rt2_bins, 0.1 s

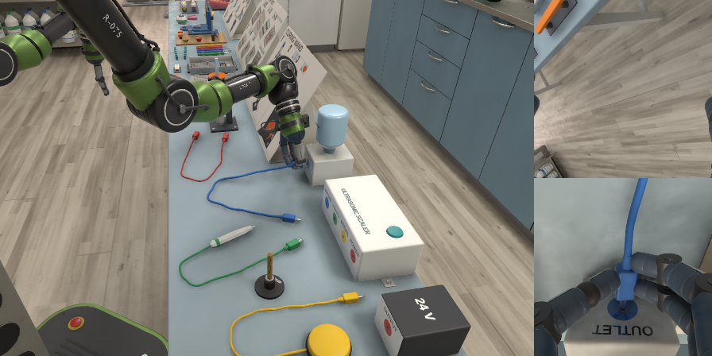R 547 -423 54, 9 -8 -99, 70 71 1, 8, tips 0 -11 142, 12 14 145, -12 15 146. L 649 245 150, 56 3 -83, -83 5 -56, 126, tips 0 75 145, 12 -74 147, -12 -74 147. Base. Camera -316 -743 664, 74 34 -58, 43 -90 1

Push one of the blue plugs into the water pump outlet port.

0 129 125 128 128 128 128 255 128 128 128 128 128 128 128 128 128 128 128 128 128 128 128 0 128 128 128 128 128 128 128 128 128 128 128 128
